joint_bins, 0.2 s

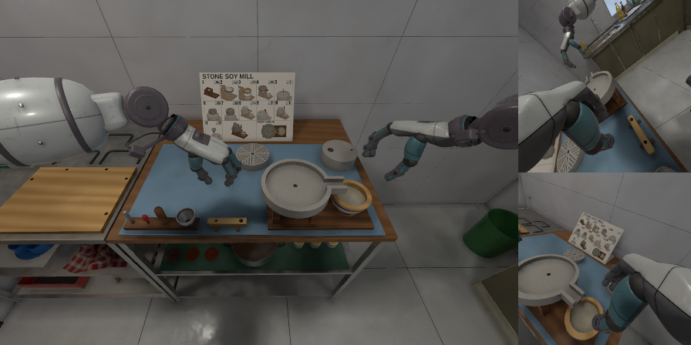R joints 104 83 -86 120 86 -41 23, 630 -332 230, 0 28 -96, 95 31 9, 68, tips 21 14 153, 30 102 155, 6 102 155. L joints 112 57 -96 114 109 -49 -45, 609 116 186, 7 -4 -100, 2 100 -4, 35, tips 22 -30 153, 30 -86 154, 5 -86 154. Torso joints 472. Base. Head 0 46. Camera 201 0 634, 70 0 -72, 0 -100 0

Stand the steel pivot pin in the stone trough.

127 133 130 113 173 128 62 146 128 128 128 128 128 128 128 128 128 122 147 131 129 137 125 104 75 128 128 128 128 128 128 128 128 128 128 128 128 128 128 128
